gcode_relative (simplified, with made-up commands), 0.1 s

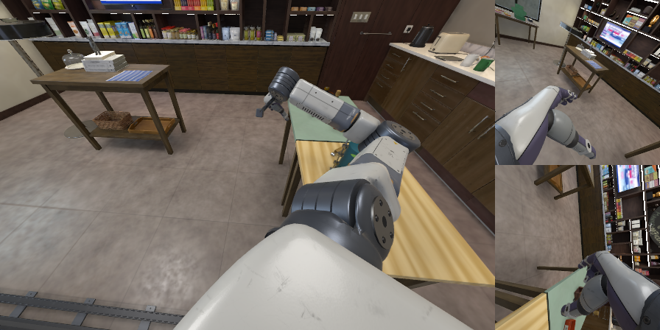R 402 -657 247, -18 -55 -81, 95 -32 2, 57, tips 15 -2 125, 15 96 126, 6 44 74, -10 41 66, -22 39 59. L 607 94 426, 10 -86 -49, -99 -14 4, 96, tips 15 12 123, 21 -106 124, 4 -106 125, -13 -107 122, -28 -104 102. Base. Head -52 45. Camera 101 -63 593, 44 -55 -71, -78 -62 0

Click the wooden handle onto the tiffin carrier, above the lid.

T1 G91 G1 X0.0 Y0.0 Z0.0 A0.0 B0.0 C0.0 S56.8
M100 (base) 0.0 0.0 1.4
